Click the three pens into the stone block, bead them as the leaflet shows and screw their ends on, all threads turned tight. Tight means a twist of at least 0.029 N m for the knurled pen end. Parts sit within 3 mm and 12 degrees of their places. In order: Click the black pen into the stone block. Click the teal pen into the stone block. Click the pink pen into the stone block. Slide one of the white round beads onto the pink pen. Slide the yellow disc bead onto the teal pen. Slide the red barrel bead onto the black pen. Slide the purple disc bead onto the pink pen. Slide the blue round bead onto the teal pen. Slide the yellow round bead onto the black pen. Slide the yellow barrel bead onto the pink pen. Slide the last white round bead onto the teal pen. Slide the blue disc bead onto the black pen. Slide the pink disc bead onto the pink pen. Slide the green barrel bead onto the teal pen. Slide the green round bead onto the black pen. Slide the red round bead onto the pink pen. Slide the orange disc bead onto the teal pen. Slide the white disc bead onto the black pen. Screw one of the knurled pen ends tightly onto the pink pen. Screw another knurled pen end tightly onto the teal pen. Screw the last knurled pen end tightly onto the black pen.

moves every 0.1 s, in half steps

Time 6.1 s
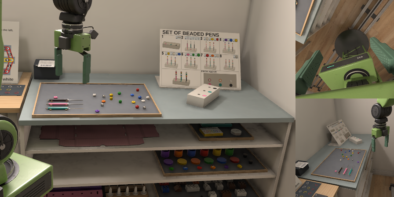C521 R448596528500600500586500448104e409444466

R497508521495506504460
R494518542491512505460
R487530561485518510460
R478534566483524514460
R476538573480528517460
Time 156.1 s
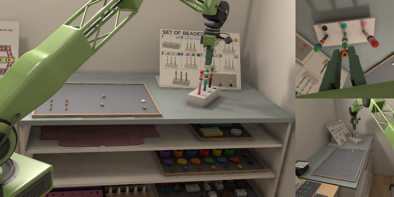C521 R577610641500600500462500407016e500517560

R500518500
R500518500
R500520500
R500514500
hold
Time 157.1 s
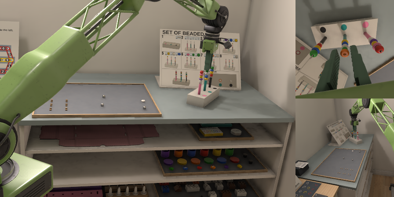C521 R577615641500600500462500407024e501518560

hold
R500496500
R500476500
R493454498
R464450486
R431460475
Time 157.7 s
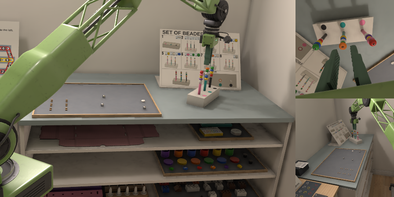C521 R574608640500600500462500407024e498513558

R406478467
R398500464500498500500
R398522464
R402534463
R406548467498498501500
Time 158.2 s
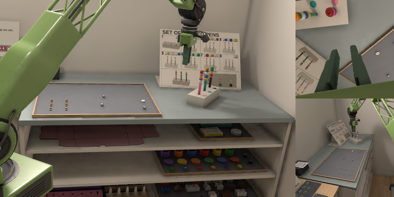C521 R549609631501600501463501407024e482494551

R412558468
R414564468498496501500
R416566470
R416566470500496500500
R416568470
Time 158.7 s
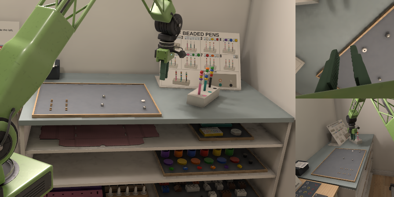C521 R525626622501600500466500406024e472489551

R420568471
R427568473500498503500
R443556480
R461540486
R481522493500500500500
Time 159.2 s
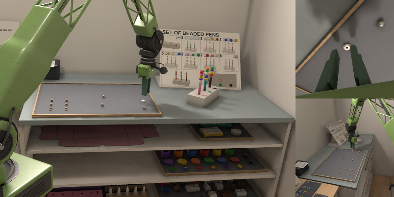C521 R509641616500600500467500406024e468489555

hold
hold
hold
R500512500
R500526500
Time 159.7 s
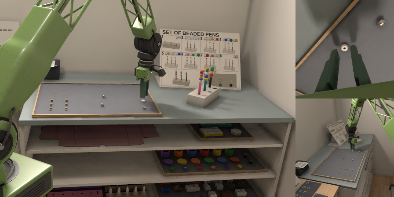C521 R508644616500600500467500406024e468490555

R500532500
R498526501
R498518501
R500512500
hold
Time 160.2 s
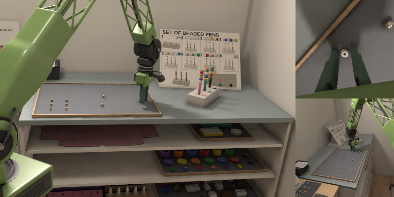C521 R508649616500600500467500406024e470493558

hold
R500500500500500500490
hold
hold
hold
R500496500
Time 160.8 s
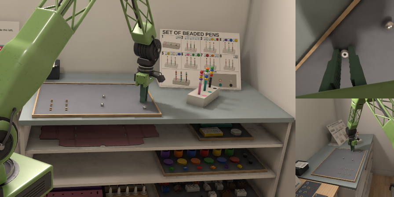C521 R508649616500600500467500406016e470493558

R501476502500500500497
R503450503
R515424508
R533410517
R558416527500502500500
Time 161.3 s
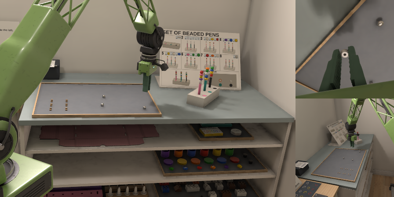C521 R511635618500600500467500406016e467487552

R575432538
R588446543
R592450545500502500500
R592452545
R592454545500502500500
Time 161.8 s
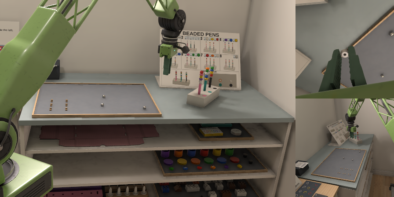C521 R533619629500600500466500406016e475491552

R590454546
R593454547502502499500
R594458548
R596466547499502498500
R598480550
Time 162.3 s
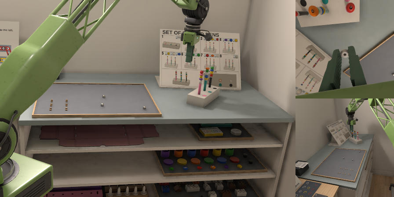C521 R558607641500600500464500407016e488504558

R601494550
R600508551
R594516548502500499500
R575518538
R555512527
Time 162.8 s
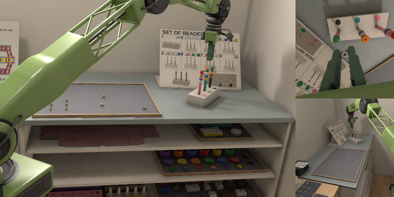C521 R582607653500600499464499407016e505531568

R527506516
R511506506
hold
hold
hold
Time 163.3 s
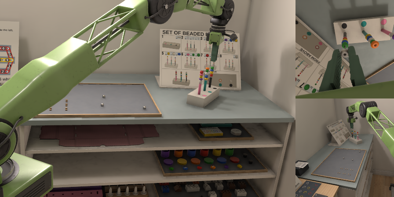C521 R586608655500600500464500407016e507537570

hold
R500508500
R500518500
R500520500
R500518500
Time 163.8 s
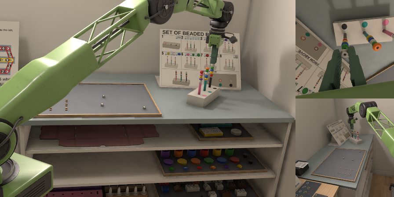C521 R586611655500600500464500407016e507538570

R499518498
R500520500
R500512500
hold
hold
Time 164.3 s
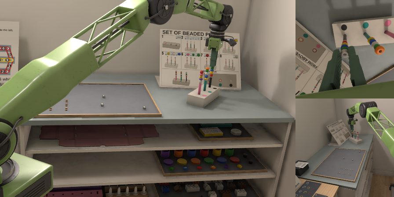C521 R585614655500600500464500407016e508538571

hold
hold
hold
R500500500500500500508
hold
hold
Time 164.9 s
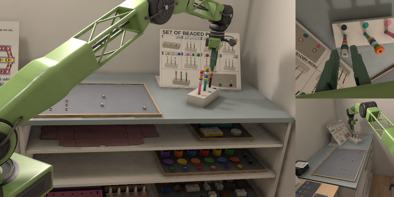C521 R585614655500600500464500407024e508538571

hold
R500488500
R500466500
R485452489
R460454469
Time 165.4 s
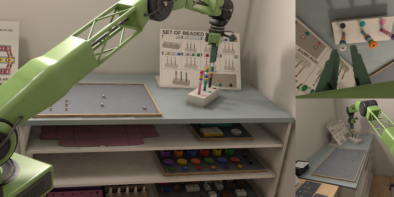C521 R583608653500600500464500407024e506535569

R437466451
R425482441
R420500437500494500500
R417508434500486500500
R422514437498476501500
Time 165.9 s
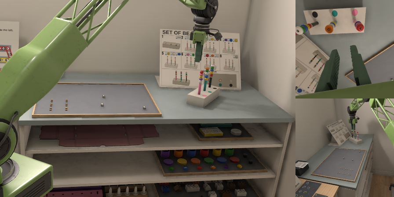C521 R563606637501600500471501404024e492506557

R437520449498470501500
R450522461498464501500
R458524467498462501500
R461524470500462500500
R461524470500464500500
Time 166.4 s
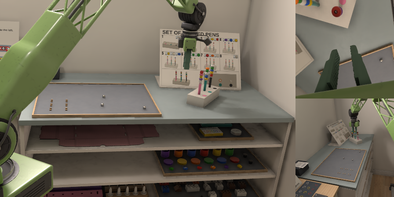C521 R551612628501600500500500400024e484495550

R460524469498464501500
R460524469498462501500
R460524469498462501500
R460524469500462500500
R460524469500464500500
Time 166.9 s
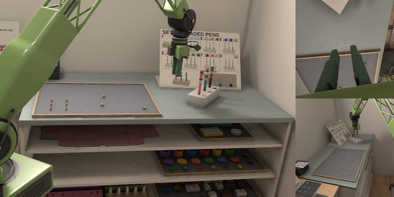C521 R539619619501600500538500407024e479489547

R461524470500464500500
R461524470498462501500
R461522467498462501500
R461524467500464500500
R460524469500464500500
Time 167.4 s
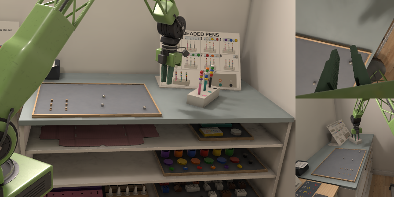C521 R529625611501600500567500425024e475485544

R461526470500462500500
R461524470500462500500
R460524469498464501500
R460524469498464501500
R458530467500464500500
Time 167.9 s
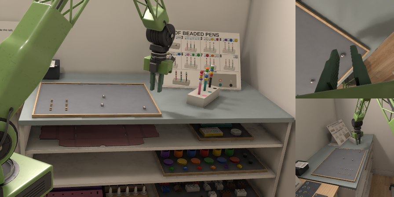C521 R519632602500600500588500452024e471482543

R452540462500466500500
R452548462500474500500
R462546472498486501500
R475532480
hold
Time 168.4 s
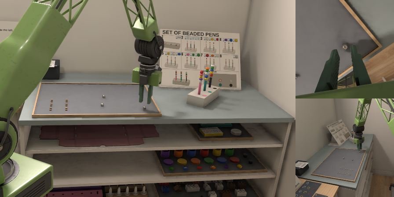C521 R509643595500600500594500467024e470483544

R497502497
hold
hold
R501514502
R501528502
R503532503
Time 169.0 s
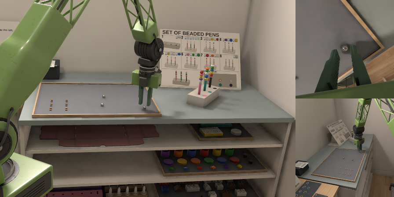C521 R509644595500600500594500467024e471485546

R501526502503500500500
R501520502
R500512500500500500500
hold
hold
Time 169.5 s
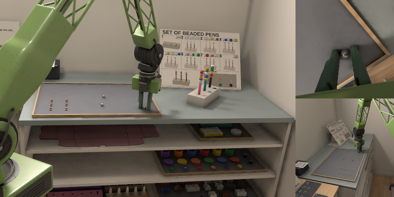C521 R509650595500600500594500467024e473487548

hold
R500500500500500500486
hold
hold
hold
R500488500
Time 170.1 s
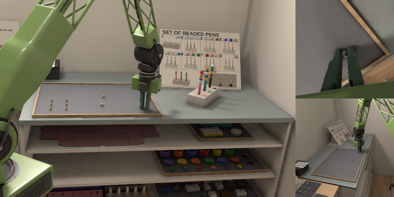C521 R509650595500600500594500467012e473487548

R500466500500500500497
R507438502500494500500
R514418507500488500500
R525418513500480500500
R535438520500470500500
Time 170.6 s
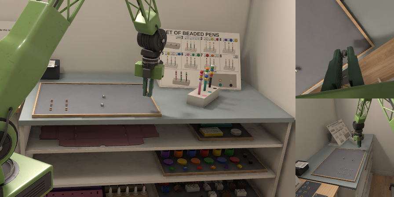C521 R512633597500600500597500475012e468479540

R545460525500464500500
R545470525500464500500
R544472523500464500500
R544472523500464500500
R545472525500464500500
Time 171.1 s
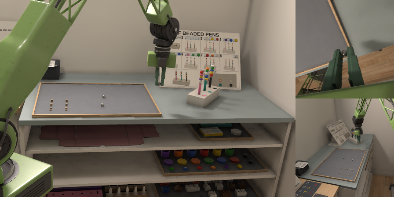C521 R524624603500600500600500508012e471480539

R545472525500464500500
R544474523500464500500
R544474523502464499500
R544474523502462499500
R545474525500462500500
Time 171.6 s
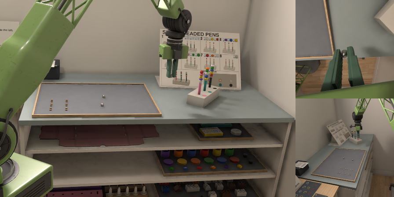C521 R535617609500600500591500541012e475483540

R545472525499464498500
R544472523499464498500
R544472523502464499500
R545474525502464499500
R546474526500464500500
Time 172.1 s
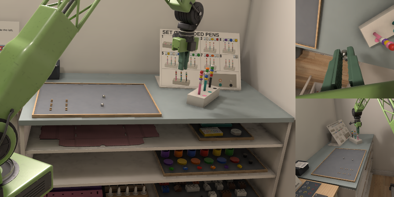C521 R547609616500600500572500569012e480487542

R550476528500464500500
R563484533500468500500
R575498541500474500500
R575508541500484500500
R559514531
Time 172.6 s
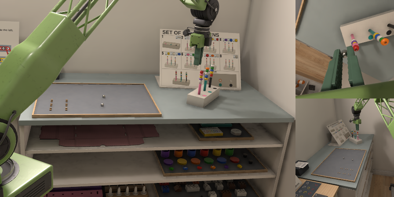C521 R564607625499600499552501585012e491498548

R534508518502498499500
R512506508
hold
R500500500
hold
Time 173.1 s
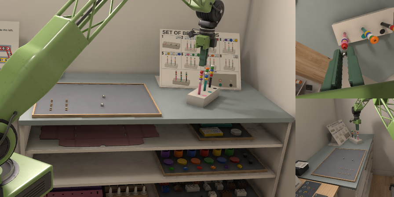C521 R569608627500600500551500586012e494502550

R502504499
R502512499
R503518500
R503518500
R502514499
